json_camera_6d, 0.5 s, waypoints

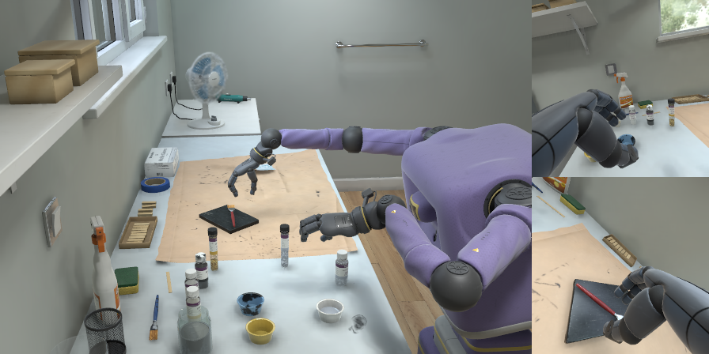R -74 49 1905, 2 94 35, -100 4 -7, 40, tips 16 12 106, 26 68 107, 7 68 107. L 120 145 1391, -46 56 69, 88 17 45, 44, tips 17 -10 106, 26 -70 107, 7 -70 107. Camera 828, -1 -94 -35
{"right": {"position": [-0.074, 0.049, 1.905], "rotation": [0.081, 0.347, -0.934, -0.997, 0.044, -0.070], "gripper": 0.040, "thumb": [0.016, 0.012, 0.106], "index": [0.026, 0.068, 0.107], "middle": [0.007, 0.068, 0.107]}, "left": {"position": [0.120, 0.145, 1.391], "rotation": [-0.134, -0.811, 0.569, 0.877, 0.171, 0.450], "gripper": 0.044, "thumb": [0.017, -0.010, 0.106], "index": [0.026, -0.070, 0.107], "middle": [0.007, -0.070, 0.107]}}

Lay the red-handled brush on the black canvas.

{"done": true}
